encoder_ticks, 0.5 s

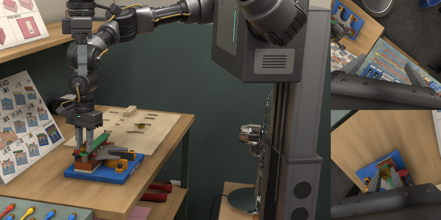R joints 82 -5 -109 58 -70 2 -76, 568 -17 103, 0 0 -100, 77 -64 0, 27. L joints 128 25 -127 88 -73 35 147, 572 273 421, 0 0 -100, 0 100 0, 110. Torso joints 866. Base. Camera 580 1497 665, -17 -95 -28, -99 16 3
2976,1994,812,2708,1250,2072,1186,27,3504,2334,603,3050,1222,2441,3720,110,866,0,0,2048

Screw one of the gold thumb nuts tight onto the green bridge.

2967,1998,837,2703,1232,2053,1906,0,3505,2334,604,3051,1221,2441,3721,110,866,0,0,2048
